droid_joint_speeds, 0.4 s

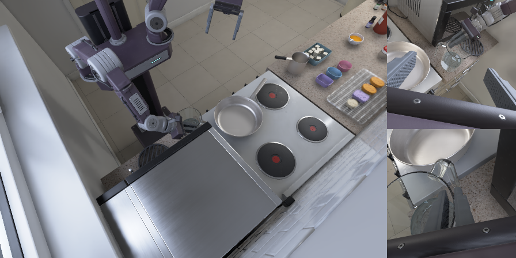R joints -7 62 86 80 42 51, 543 45 117, 21 69 -69, 94 -35 -6, 11. L joints 61 23 97 49 93 58, 366 336 396, 47 -70 -54, -78 -61 13, 110. Torso joints 833. Camera 951 -211 998, -41 25 -88, 60 80 -6

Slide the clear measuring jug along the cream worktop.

[0.00, 0.00, -0.01, 0.00, -0.01, 0.01, 0.59, 0.00, 0.00, 0.00, 0.00, 0.00, 0.01, 0.44, 0.000]
